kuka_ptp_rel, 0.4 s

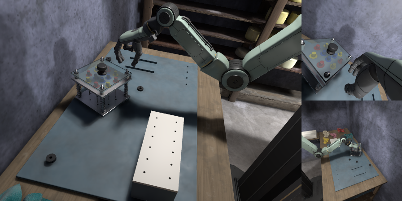R joints 9 26 98 -1 -84 1, 726 -88 1036, 6 -1 -100, 98 -18 6, 39, tips 19 27 148, 30 85 150, 8 85 149, -13 49 80. Torso joints 732. Base. Camera 547 664 1493, 5 -75 -66, -98 -17 12

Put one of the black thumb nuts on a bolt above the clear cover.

PTP_REL {A1 6.56, A2 1.08, A3 -9.38, A4 4.42, A5 8.15, A6 -6.02}
GRIP(41.5)
